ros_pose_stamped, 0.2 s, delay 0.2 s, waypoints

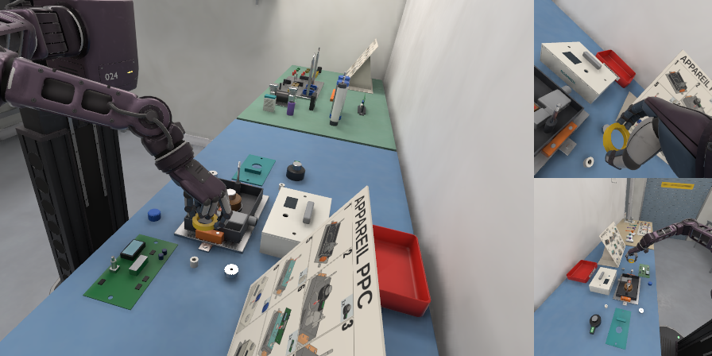R 552 -240 979, -1 0 -100, 98 18 -1, 39, tips 12 11 104, 20 62 105, 5 63 105, -8 35 48, -18 35 43. Base. Camera 817 -650 1358, -31 81 -50, 90 42 11
pose: {position: {x: 0.5522, y: -0.2404, z: 0.9792}, orientation: {x: -0.642, y: -0.767, z: 0.001, w: 0.004}}
gripper: {position: 0.0386}
thumb: {thumb_x: 0.0125, thumb_y: 0.0110, thumb_z: 0.1043}
index: {index_x: 0.0199, index_y: 0.0619, index_z: 0.1053}
middle: {middle_x: 0.0049, middle_y: 0.0625, middle_z: 0.1052}
ring: {ring_x: -0.0080, ring_y: 0.0350, ring_z: 0.0476}
little: {little_x: -0.0184, little_y: 0.0353, little_z: 0.0426}
base: {forward: 0.0000, left: 0.0000, turn_left: 0.000}

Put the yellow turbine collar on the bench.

pose: {position: {x: 0.5726, y: -0.3134, z: 0.9423}, orientation: {x: -0.638, y: -0.770, z: 0.003, w: 0.000}}
gripper: {position: 0.0244}
thumb: {thumb_x: 0.0138, thumb_y: 0.0329, thumb_z: 0.1003}
index: {index_x: 0.0187, index_y: 0.0518, index_z: 0.1033}
middle: {middle_x: 0.0048, middle_y: 0.0522, middle_z: 0.1022}
ring: {ring_x: -0.0086, ring_y: 0.0355, ring_z: 0.0470}
little: {little_x: -0.0179, little_y: 0.0346, little_z: 0.0432}
base: {forward: 0.0001, left: -0.0002, turn_left: 0.000}
